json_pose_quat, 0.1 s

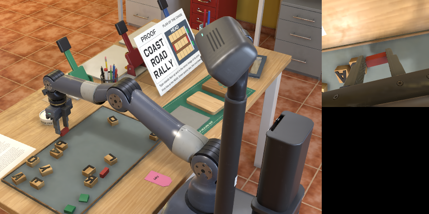R 739 1 63, 1 0 -100, 10 -99 0, 41. Base. Camera -411 1003 1189, 46 -68 -57, -83 -56 0
{"arm": {"position": [0.739, 0.001, 0.063], "rotation": [0.000, -0.999, -0.052, -0.004], "gripper": 0.041}, "base": [0.000, 0.000, 0.000]}

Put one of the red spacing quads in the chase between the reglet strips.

{"arm": {"position": [0.723, -0.023, 0.084], "rotation": [0.000, -1.000, -0.022, -0.004], "gripper": 0.035}}
